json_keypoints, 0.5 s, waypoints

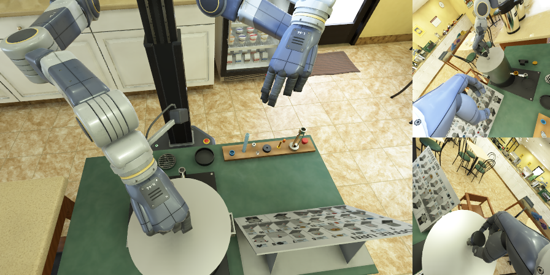R 700 58 367, 0 0 -100, 86 52 0, 20, tips 15 22 124, 15 69 125, 6 45 63, -10 43 56, -22 41 51. L 476 295 471, 0 0 -100, -83 56 0, 36, tips 15 -21 124, 24 -72 126, 6 -72 125, -10 -40 66, -21 -39 60. Base. Camera 830 113 807, -59 4 -81, 10 100 -2
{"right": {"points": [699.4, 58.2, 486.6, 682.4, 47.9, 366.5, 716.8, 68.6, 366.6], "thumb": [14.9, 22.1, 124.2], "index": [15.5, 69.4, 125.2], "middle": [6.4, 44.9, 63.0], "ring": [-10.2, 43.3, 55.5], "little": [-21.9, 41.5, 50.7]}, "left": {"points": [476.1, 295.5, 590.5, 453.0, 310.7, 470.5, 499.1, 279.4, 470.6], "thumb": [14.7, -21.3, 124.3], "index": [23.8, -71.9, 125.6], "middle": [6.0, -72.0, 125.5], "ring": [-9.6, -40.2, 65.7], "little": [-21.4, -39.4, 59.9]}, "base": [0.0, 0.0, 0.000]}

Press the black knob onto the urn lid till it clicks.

{"right": {"points": [701.5, 57.0, 473.6, 690.9, 50.6, 353.6, 712.3, 63.5, 353.6], "thumb": [17.0, 45.1, 118.1], "index": [17.8, 47.8, 119.0], "ring": [-10.5, 42.7, 55.7], "little": [-21.3, 41.2, 51.1]}, "left": {"points": [476.4, 295.4, 590.4, 453.3, 310.7, 470.4, 499.4, 279.5, 470.5], "thumb": [14.8, -21.3, 124.3], "index": [23.7, -71.7, 125.6], "middle": [6.0, -71.7, 125.4], "ring": [-9.7, -40.1, 65.6], "little": [-21.3, -39.5, 59.9]}, "base": [0.0, 0.1, 0.000]}
